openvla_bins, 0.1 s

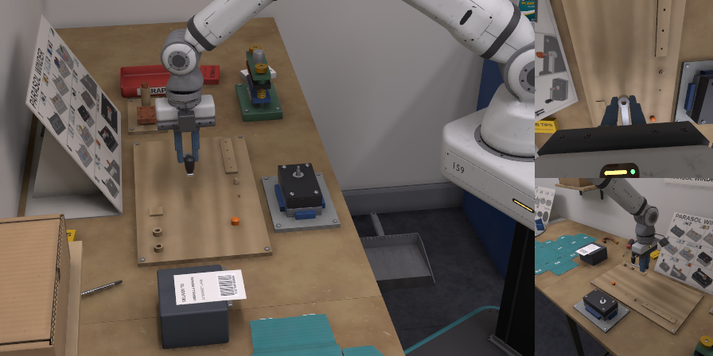R -158 -46 1769, 0 84 55, 99 -9 13, 19. Base. Camera 1020, 0 -84 -54

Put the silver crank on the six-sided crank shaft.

146 125 126 128 128 128 29 128 128 128
